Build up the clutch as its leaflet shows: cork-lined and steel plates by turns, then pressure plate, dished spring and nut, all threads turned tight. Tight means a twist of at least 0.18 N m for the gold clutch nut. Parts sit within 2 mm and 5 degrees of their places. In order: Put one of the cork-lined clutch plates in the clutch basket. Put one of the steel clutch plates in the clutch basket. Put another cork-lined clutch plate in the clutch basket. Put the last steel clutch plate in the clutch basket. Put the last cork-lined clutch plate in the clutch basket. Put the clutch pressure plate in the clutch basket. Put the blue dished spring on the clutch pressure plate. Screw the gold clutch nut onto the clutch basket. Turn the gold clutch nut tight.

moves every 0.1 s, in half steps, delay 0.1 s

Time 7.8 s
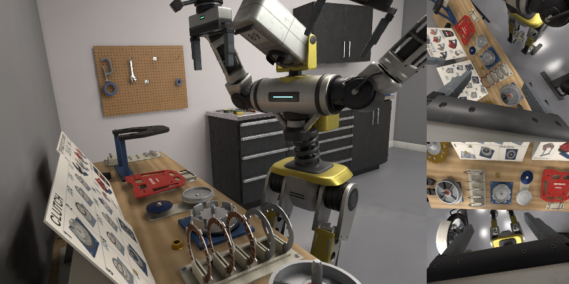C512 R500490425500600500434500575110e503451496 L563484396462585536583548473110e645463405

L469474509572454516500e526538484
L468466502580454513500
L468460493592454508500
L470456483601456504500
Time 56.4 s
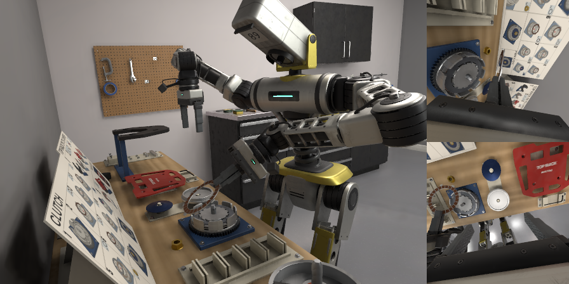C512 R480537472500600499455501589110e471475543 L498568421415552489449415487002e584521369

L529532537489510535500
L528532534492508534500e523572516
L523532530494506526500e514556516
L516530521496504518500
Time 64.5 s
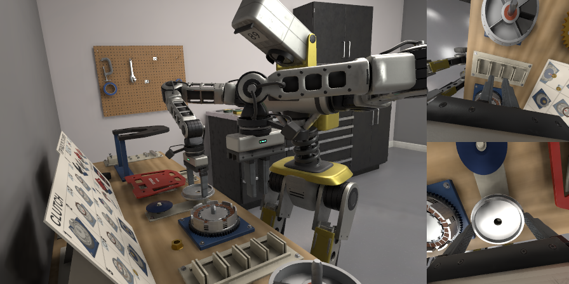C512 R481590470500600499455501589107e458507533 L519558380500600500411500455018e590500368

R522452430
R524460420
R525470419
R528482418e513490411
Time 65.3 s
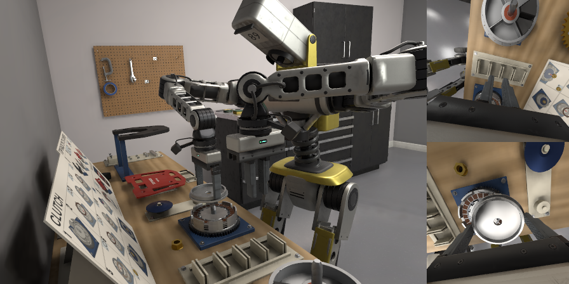C512 R492579437500600500455500589107e462502501 L519558379500600500411500455018e590501368

R513510460
R507512481
R501508494
R498504499
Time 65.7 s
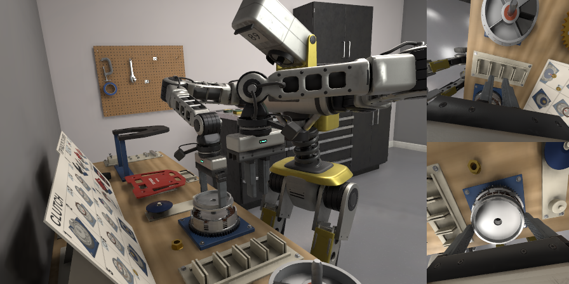C512 R494581430500600500455500589107e465504492 L519558379500600500411500455018e591501368

hold
R499500502
hold
hold
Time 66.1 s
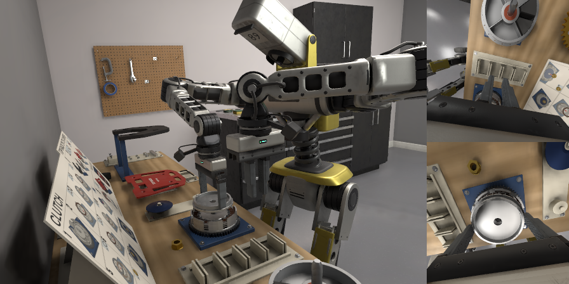C512 R494582430500600500455500589107e465504492 L519558379500600500411500455018e591501368

hold
R500502500
R500504500
R500510500
R503514499
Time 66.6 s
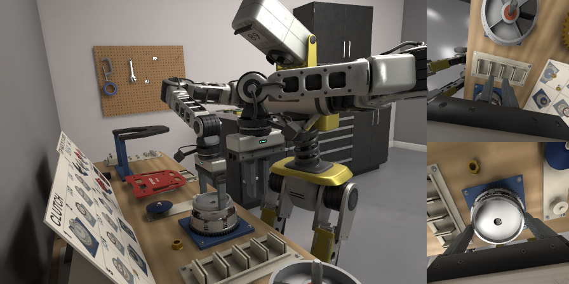C512 R494583430500600499455501589107e465505492 L519558379500600500411500455018e591501368

R502518501
R500518500
R500518500
R500518500
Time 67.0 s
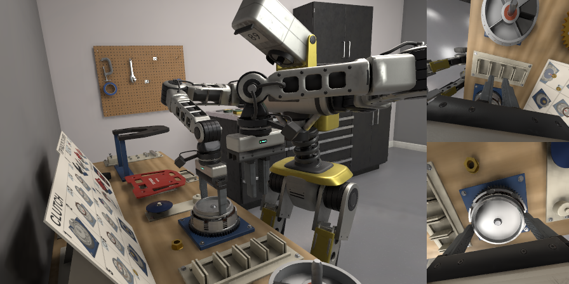C512 R494587430500600499455501589107e465507491 L519558379500600500411500455018e591501368

R500514500
R500508500
hold
hold
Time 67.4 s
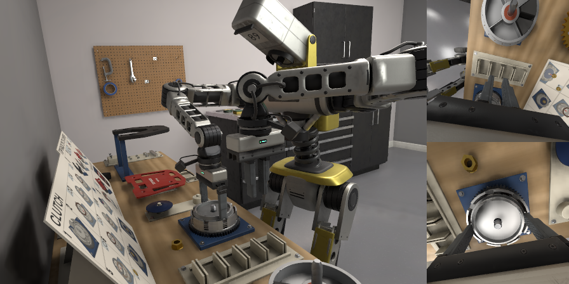C512 R494590430500600500455500589107e465509491 L519558379500600500411500455018e591501368

hold
R500500500500500500510
hold
hold
hold
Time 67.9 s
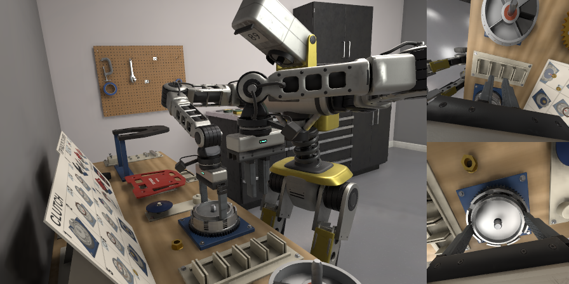C512 R494590430500600499455501589110e465509491 L519558379500600500411500455018e591501368

R500492500
R500482500
R490472506
R471468517
R449474530
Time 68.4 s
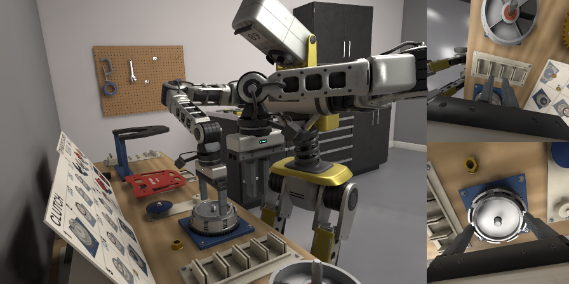C512 R493586430500600499455501589110e464507492 L519558379500600500411500455018e591501368

R429484543 L500500500
R417492550e480490566
R413494553
R411498552
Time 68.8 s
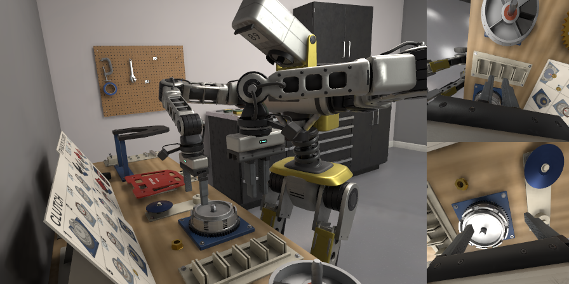C512 R479582438500600499455501589110e460504504 L519558379500600500411500455018e591501368

R414508551
R418518548
R422524548
R433530540
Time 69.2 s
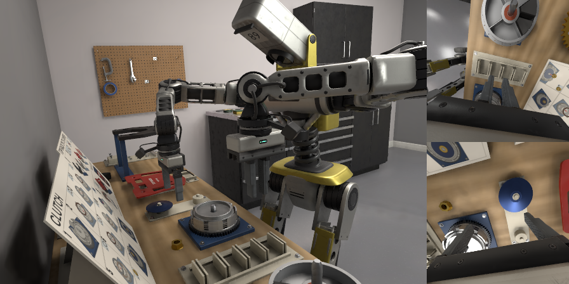C512 R461584449500600499455501589110e458506518 L519558379500600500411500455018e591501368

R449534530
R468532520
R485524508
R496514500
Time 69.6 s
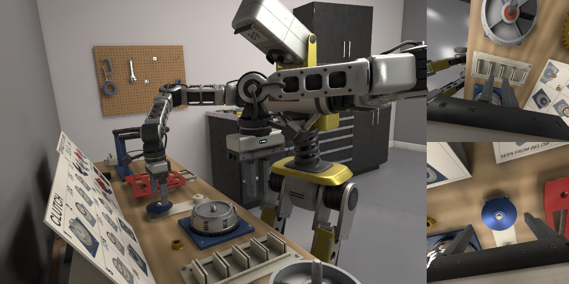C512 R449590456500600500455501589110e457510523 L519558379500600500411500455018e591501368

R500508500
hold
hold
hold
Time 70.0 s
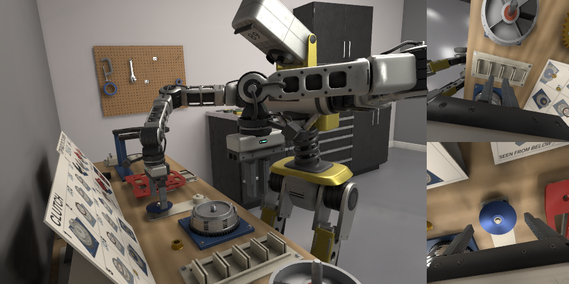C512 R449592456500600499455501589110e457511523 L519558379500600500411500455018e591501368

R501504498
R500510500
R500518500
R500522500e500504491
R502518501
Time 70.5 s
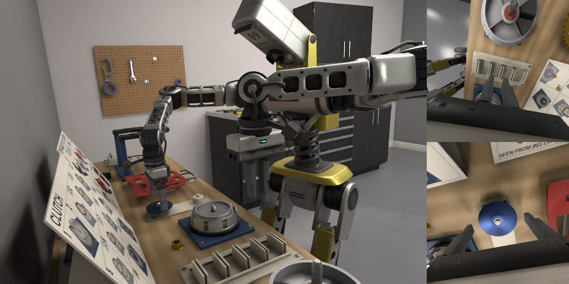C512 R449594456500600500455500589110e457512523 L519558379500600500411500455018e591501368

R500510500
R500506500
hold
hold
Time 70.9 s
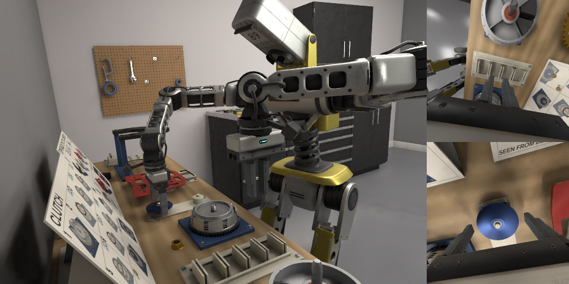C512 R449597456500600499455501589110e457512522 L519558379500600500411500455018e591501368

hold
R500500500500500500464
hold
hold
hold
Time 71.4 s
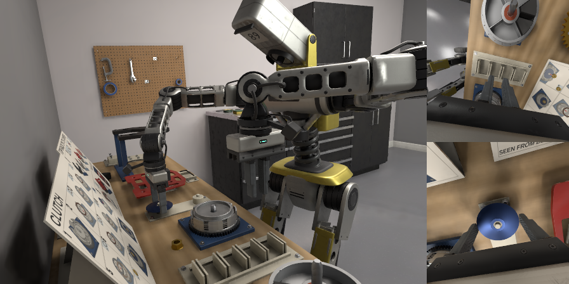C512 R449597456500600499455501589087e457512522 L519558379500600500411500455018e591501368

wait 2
R500492500
R503482499
R513470493
R525460486
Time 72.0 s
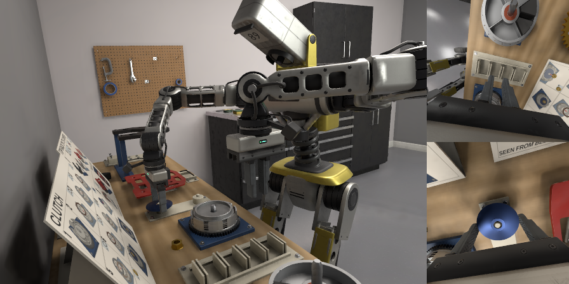C512 R449596456500600500455500589087e457512522 L519558379500600500411500455018e591501368

R543456472
R562456462
R571460457
R573468456
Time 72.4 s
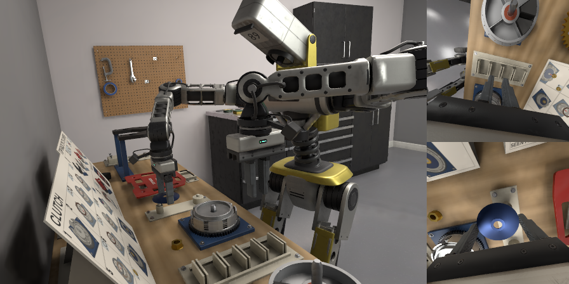C512 R458587451500600499455500589087e457508519 L519558379500600500411500455018e591501368

R575478457e508484448
R576490455e511488443
R574496454e513492444
R574500454e515496443
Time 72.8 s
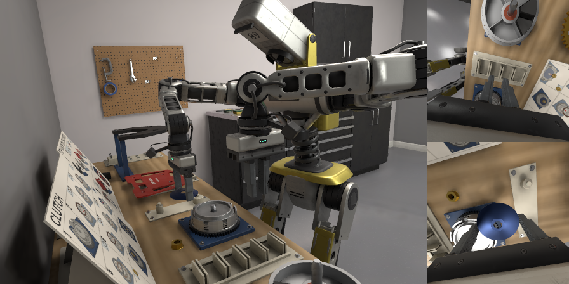C512 R474582442500600500455500589087e459504508 L519558379500600500411500455018e591500368

R573500456
R569504461
R551508470
R532512480
